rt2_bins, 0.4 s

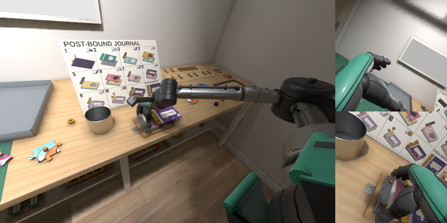R 524 -254 39, -3 7 -100, 99 -11 -4, 96, tips 17 -6 125, 22 105 124, 4 109 125, -13 111 120, -29 106 101. L 364 393 286, 69 -71 -14, -69 -60 -41, 96, tips 15 12 123, 21 -106 124, 4 -106 125, -13 -107 122, -28 -104 102. Base. Head -37 29. Camera 181 -54 439, 56 -52 -64, -58 -80 15

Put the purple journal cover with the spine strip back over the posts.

0 127 99 128 122 126 133 1 127 126 127 128 128 128 128 128 128 128 126 128 129 127 128 128 128 128 128 128 128 0 128 128 128 128 128 128 128 128 128 128 128 128 128 128 128 128 128 128 128 128
